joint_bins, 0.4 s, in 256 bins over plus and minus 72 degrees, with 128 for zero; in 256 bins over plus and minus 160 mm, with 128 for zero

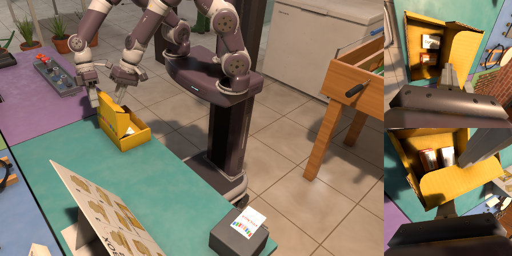R joints -2 39 2 95 38 44 -24, 522 -76 152, 8 43 -90, 1 90 43, 0. L joints -37 20 15 110 -54 21 -4, 452 -28 168, 47 0 -88, 88 0 47, 0. Torso joints 643. Base. Camera 813 880 765, -49 -62 -61, -79 61 2

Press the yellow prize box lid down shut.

128 120 133 140 134 121 120 0 122 120 143 130 109 126 153 0 128 128 128 128
